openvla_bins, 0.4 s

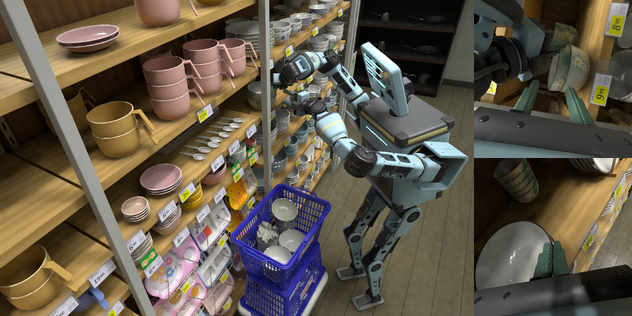R 203 -372 1689, -22 11 97, 97 -4 23, 5. L 235 -293 1570, -62 -43 66, 5 81 58, 48. Camera 2113, -7 -80 -59

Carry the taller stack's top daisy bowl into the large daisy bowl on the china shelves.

128 132 130 128 129 129 0 128 128 128 128 128 128 111
